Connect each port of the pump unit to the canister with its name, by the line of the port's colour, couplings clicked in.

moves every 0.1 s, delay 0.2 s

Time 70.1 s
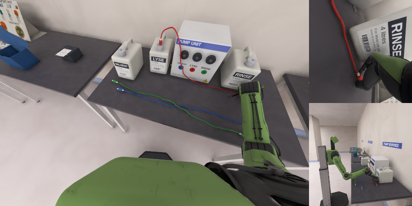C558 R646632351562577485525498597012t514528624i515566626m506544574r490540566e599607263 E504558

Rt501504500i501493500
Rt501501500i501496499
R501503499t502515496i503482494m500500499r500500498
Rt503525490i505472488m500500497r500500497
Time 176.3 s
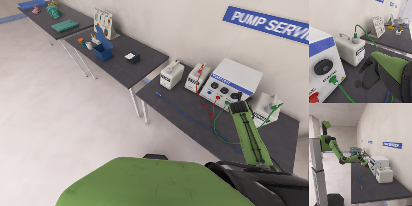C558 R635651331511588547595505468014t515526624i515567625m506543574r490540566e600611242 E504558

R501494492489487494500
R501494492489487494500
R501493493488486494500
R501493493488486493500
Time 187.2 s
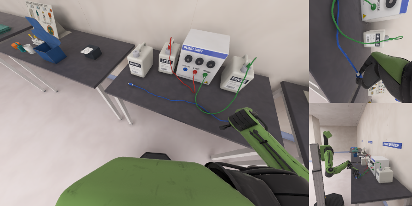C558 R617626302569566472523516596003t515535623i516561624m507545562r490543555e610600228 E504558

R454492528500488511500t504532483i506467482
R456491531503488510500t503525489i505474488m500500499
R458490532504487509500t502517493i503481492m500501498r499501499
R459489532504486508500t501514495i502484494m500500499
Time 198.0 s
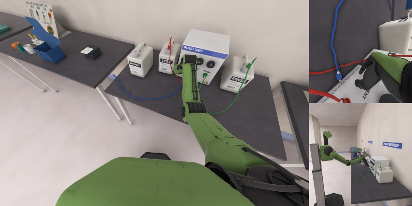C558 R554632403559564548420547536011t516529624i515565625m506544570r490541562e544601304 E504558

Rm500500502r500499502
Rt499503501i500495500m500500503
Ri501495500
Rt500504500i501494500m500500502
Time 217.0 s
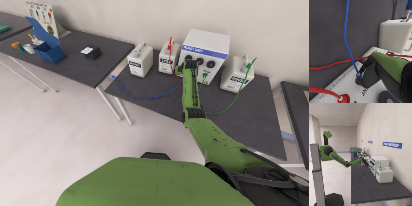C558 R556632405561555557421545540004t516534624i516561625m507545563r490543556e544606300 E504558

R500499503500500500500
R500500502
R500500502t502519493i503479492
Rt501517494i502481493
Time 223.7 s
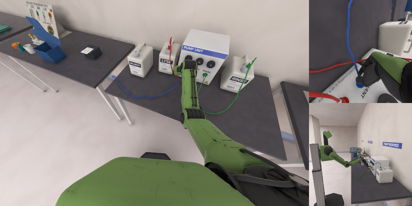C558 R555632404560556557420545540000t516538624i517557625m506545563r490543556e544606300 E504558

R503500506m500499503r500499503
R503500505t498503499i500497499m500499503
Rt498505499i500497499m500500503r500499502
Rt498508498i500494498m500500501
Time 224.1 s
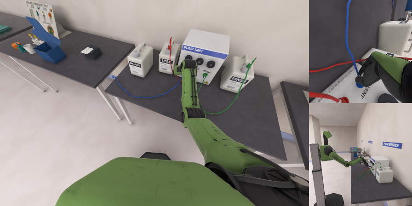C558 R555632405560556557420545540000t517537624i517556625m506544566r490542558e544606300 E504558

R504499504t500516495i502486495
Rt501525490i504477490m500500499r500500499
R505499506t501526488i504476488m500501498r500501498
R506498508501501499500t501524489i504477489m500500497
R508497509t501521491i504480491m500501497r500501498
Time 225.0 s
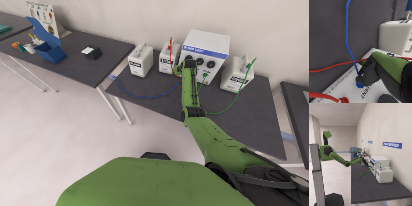C557 R555632406560556557420546539000t517538624i516556625m507545563r490543556e545605302 E504558

hold
hold
hold
hold
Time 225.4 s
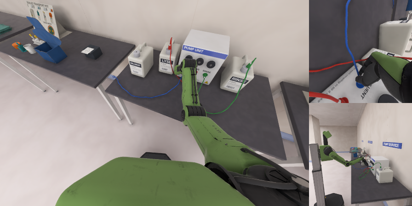C557 R556632406560557556420546539000t518539624i516556625m507545563r490543556e545604303 E504558

R513496514
R514496514
R514495514
R514494514
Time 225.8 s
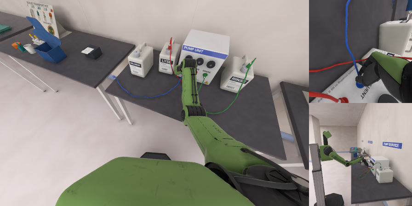C557 R555632406560557556420546539000t518539624i516556625m507545563r490543556e545604303 E504558

hold
R514496512t500519492i503482492
R512497511
R513498511
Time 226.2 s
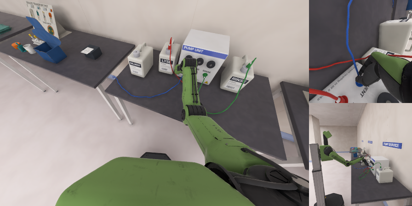C557 R556631407560557556420546539000t518538624i516556625m507545563r490543556e545604303 E504558

Rt500520492i503481492
R513499510t500522491i503479491
hold
R512501510
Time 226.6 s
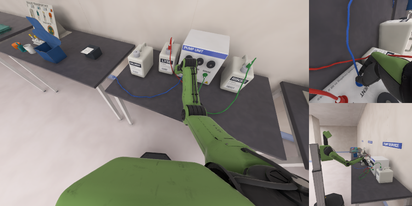C557 R556631407560556556420546539000t518538624i518556625m507545563r490543556e545604303 E504558

R510501510
R508501510i499480491
R508500510
hold
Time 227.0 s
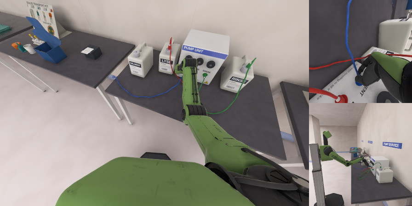C557 R556631407561556556421546540000t519539624i520556625m506545563r490543556e545603303 E504558

R509498511t499520492
R510498510
hold
Ri501481492
hold
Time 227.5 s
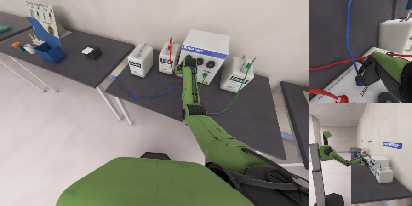C557 R556632407561556556421546539000t518539624i519556625m506545563r490543556e545603303 E504558

hold
Rt498519492
hold
R509501506
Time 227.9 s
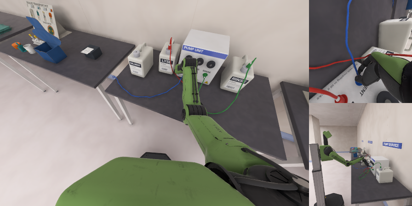C557 R556631407561556556421546540000t520539624i522556625m506545563r490543556e545603303 E504558

R507501504
R505501502
R502501499501500500500
R500502497
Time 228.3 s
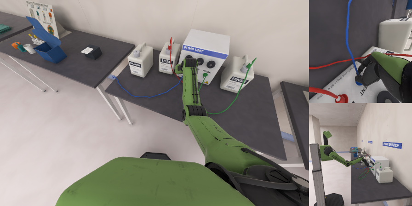C558 R556631406561556557421546540000t520540624i522557625m506545563r490543556e545604301 E504558

R498502495
R497501494500499500500t499514495i497485494
R497500495t501510497i496489496r500501499
R497499496t503510496
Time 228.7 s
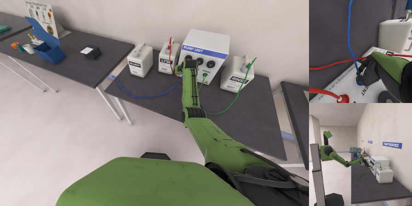C558 R556632405560555557420545540000t514541623i522554625m506545563r490543556e544606299 E504558

Rt504511496i500488495
Rt504509497i501490496
Rt504506499i501493498
Rt504505499i501494498r500499501
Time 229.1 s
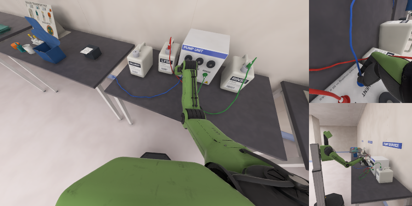C558 R555632404560555558420545540000t512540623i516555625m507545563r490544555e544607298 E504558

R498499501t504501500i500498499m500500502r500498503
R498499503t503493500i499505499m500499504r500497506
Rt502488500i499511500m500497508r500499506
R499498502t500488501i498511501m500499508r500499506
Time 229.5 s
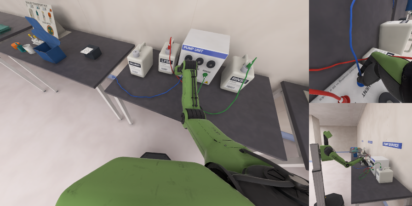C558 R555632404560555557420545540000t514539624i516555625m507545564r490542557e544606299 E504558

Ri499507501r500499505
R500500499t500497500m500501503
R496495495500500501500m500500502
R491489491500499501500
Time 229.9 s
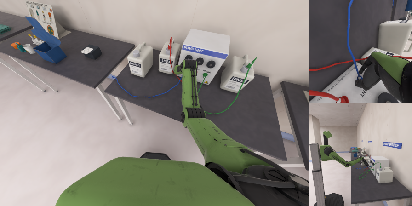C558 R555632405560555558420545540014t515527625i515567626m507543572r490540565e544606299 E504558

R487483487500499502500i500499500
R486480483500499503500
R488478482501502505500
R493481482501505507500
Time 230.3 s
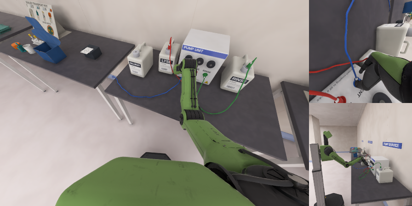C558 R551626400558557559419543539014t515527624i515567626m507543574r490540566e541609297 E504558

R502486486502510509500
R508492489503513511500
R511494491503514511500
R511495491503514511500
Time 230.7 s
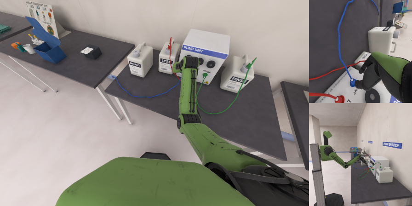C558 R549619393557562554419532549013t515527624i515567626m507543574r490540566e541612293 E504558

R511495491503514511500
R511495491503514511500
R511496491503514511500
R510497491503514512500
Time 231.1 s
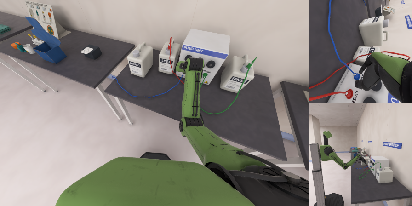C558 R554617389556569545427516566013t515527624i515567626m507543574r490540566e544614291 E504558

R510496491503513512500
R511496491503513511500
R511497491503513512500
R511498491504514512500
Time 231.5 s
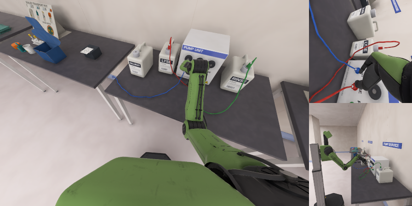C558 R558616385551577537440501580013t515527624i515567626m507543574r490540566e548616288 E504558

R511497491504513512500
R511498491503513512500
R511498491503513512500
R511497491504513512500
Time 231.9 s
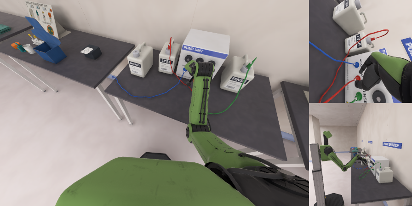C558 R562615380544584532459487590013t515527624i515567626m507543574r490540566e552618285 E504558

R512497491504513511500
R512497490504513511500
R512498490504513512500
R511498490504513512500
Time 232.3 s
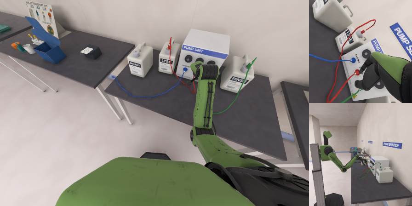C558 R567614376534589529481476595013t515527624i515567626m507543574r490540566e557620281 E504558

R511497490504513512500
R511497490504513512500
R512497490504513512500
R511497490504513512500
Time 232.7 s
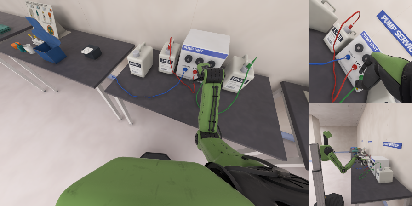C558 R571613372523593529505469595013t515527624i515567626m507543574r490540566e563621277 E504558

R511498489504513512500
R511498489504513512500
R511498489504513512500
R511499489504513511500
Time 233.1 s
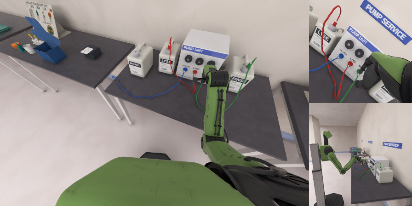C558 R575612368511594531530467589013t515527624i515567626m507543574r490540566e569621273 E504558

R510499489504513511500
R510498489504513512500
R510499489505513512500
R510499490505513511500
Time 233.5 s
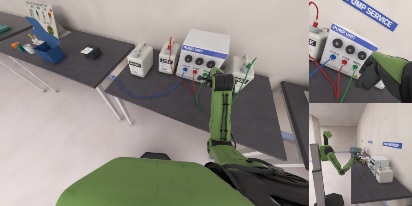C558 R579611363501593536553469579013t515527624i515567626m507543574r490540566e575621268 E504558

R510499490504512510500
R508499491503511509500
R507499493503509507500
R506500495503507506500
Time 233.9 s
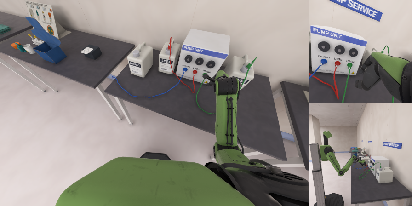C558 R583611359494590543571474565013t515527624i515567626m507543574r490540566e580620264 E504558

R503500497
R501499499500501501500
hold
R500500500500500500500
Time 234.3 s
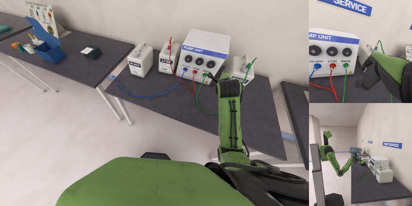C558 R585611357491588546578477558013t515527624i515567626m507543574r490540566e581620262 E504558

hold
B500500504
B500500513
B500500523
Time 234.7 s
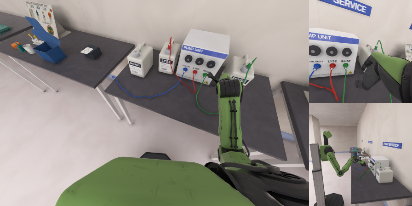C558 R585611357491588546578477558013t515527624i515567626m507543574r490540566e582620262 E504558

R499500501 B500500532
B500500541
R499499501 B500500549
B500500556
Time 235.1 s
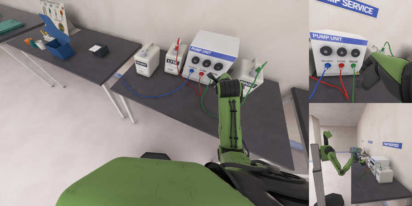C558 R585611357491588546578477558013t515527624i515567626m507543574r490540566e581620262 E504558

R499500500 B500500562
B500500568
R499500500 B500500572
B500500576
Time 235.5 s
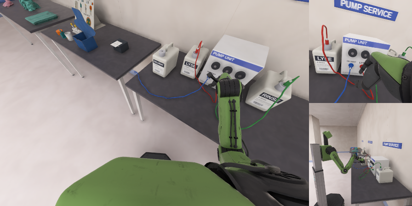C558 R585611357491588546578478558013t515527624i515567626m507543574r490540566e582620260 E504558

B500500579
R499500500500500500500 B500500581
B500500582
B500500581
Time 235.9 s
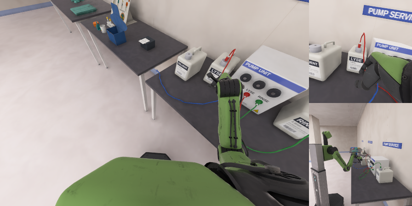C558 R585611357491588546578478558013t515527624i515567626m507543574r490540566e581620263 E504558

B500500579
B500500576
B500500572
B500500567
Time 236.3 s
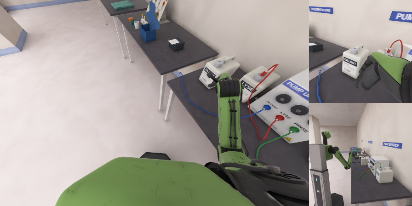C558 R585611357491588546578478558013t515527624i515567626m507543574r490540566e581620263 E504558

B500500562
B500500555
R500500500 B500500547
B500500539
